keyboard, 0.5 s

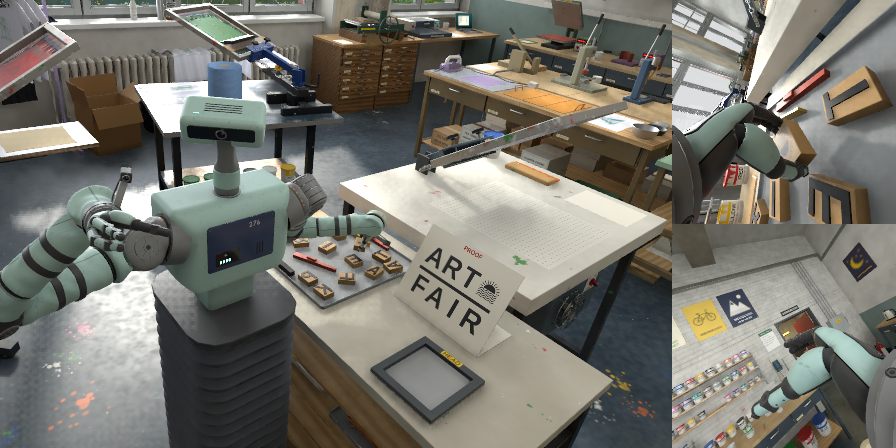R -242 405 640, 93 -3 -38, -36 -35 -86, 81, tips 13 -10 103, 18 89 104, 3 90 105. L 185 1027 1680, -30 94 17, -21 11 -97, 55, tips 13 -6 104, 18 -73 106, 3 -74 105. Base. Camera 1083, 4 49 87, 100 -9 0

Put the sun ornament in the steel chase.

L> a5 r10 s56 i2 e20 l1 x15 index 0 -2 0
